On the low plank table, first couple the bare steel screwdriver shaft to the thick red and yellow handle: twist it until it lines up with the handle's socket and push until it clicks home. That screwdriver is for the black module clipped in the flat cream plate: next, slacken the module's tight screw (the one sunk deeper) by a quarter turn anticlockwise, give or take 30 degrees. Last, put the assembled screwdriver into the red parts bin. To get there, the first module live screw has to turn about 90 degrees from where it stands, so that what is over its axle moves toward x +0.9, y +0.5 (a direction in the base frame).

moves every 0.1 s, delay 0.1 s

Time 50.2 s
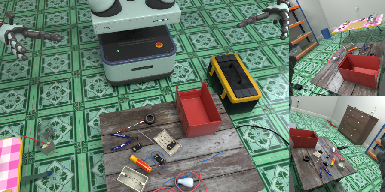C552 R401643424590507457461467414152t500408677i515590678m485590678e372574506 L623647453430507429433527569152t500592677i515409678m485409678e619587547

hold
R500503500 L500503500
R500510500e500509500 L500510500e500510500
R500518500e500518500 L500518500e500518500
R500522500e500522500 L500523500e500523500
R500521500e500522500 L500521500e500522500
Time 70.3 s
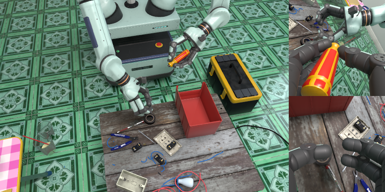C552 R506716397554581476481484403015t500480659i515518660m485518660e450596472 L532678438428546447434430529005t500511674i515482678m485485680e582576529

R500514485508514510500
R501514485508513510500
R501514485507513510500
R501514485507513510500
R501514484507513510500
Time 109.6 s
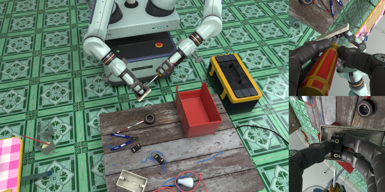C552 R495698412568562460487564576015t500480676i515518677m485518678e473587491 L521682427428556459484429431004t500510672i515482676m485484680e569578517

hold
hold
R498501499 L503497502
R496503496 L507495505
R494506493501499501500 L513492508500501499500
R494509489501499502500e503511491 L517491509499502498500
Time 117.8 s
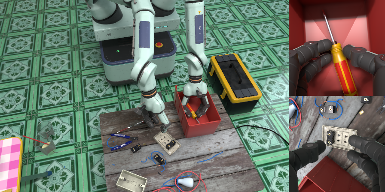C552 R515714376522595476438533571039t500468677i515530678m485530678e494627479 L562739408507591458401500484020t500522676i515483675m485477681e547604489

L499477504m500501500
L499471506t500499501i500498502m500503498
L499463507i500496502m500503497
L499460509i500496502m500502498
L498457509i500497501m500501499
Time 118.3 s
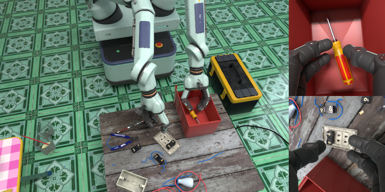C552 R515714376522595476438533571039t500468677i515530678m485530678e494627479 L562724411507590458401500484019t500522677i515482677m485478679e544591498

L498458509m500501499
L498458509
L499460509t500502500i500498501m500500499
L499467507t500505500i500494501m500496500
L499477505t500508500i500491500m500492500
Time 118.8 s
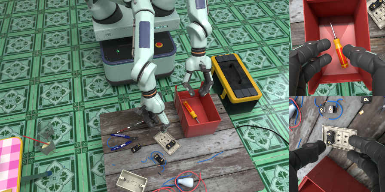C552 R515714376522595476438533571039t500468677i515530678m485530678e494627479 L561701416507590458401500484021t500523677i515479678m485479678e540578510

L499488502t500510500i500489500m500490500
Lt500511500i500489500m500489500
hold
L500500500t500504500
hold
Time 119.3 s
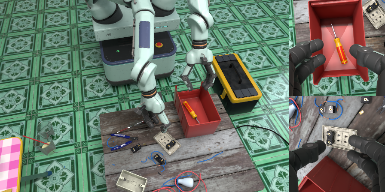C552 R515714376522595476438533571039t500468677i515530678m485530678e494627479 L561697417507591458401500484049t500537677i515465678m485465678e540576512

hold
hold
hold
hold
hold
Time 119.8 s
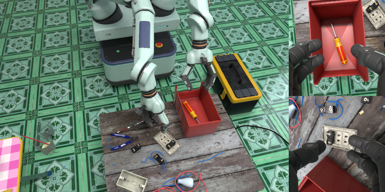C552 R515714376522594476438533571039t500468677i515530678m485530678e494627479 L561697417507591458401500484050t500537677i515464678m485464678e540576512

hold
hold
hold
hold
hold
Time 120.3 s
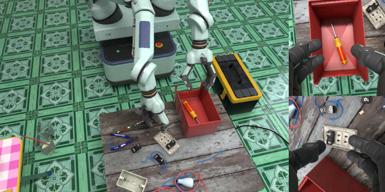C552 R515714376522595476438533571039t500468677i515530678m485530678e494627479 L561697417507591458401500484050t500537677i515464678m485464678e540576512

done
